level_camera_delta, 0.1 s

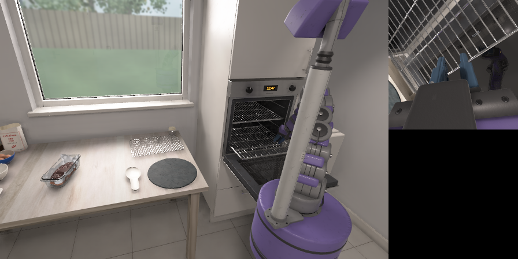R 600 682 1299, -24 87 43, 93 34 -16, 24. Base. Camera 1649, 2 43 90, 100 -4 0

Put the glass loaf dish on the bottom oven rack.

R489491509502494482500 B500500500
